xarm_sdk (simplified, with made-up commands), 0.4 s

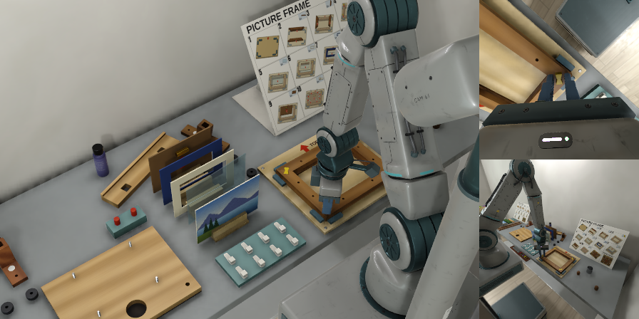R 356 -80 43, 0 0 -100, -72 70 0, 19. Base. Camera -302 644 1224, 55 -40 -73, -58 -81 0
arm.set_servo_cartesian([356.1, -79.8, 43.2, 179.9, -0.2, -134.2])
arm.set_gripper_position(148)
base.move(0.0, 0.0, 0.0)

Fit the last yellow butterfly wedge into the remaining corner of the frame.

arm.set_servo_cartesian([355.4, -80.4, 53.4, 179.9, -0.1, -134.2])
base.move(0.2, 0.0, 0.0)
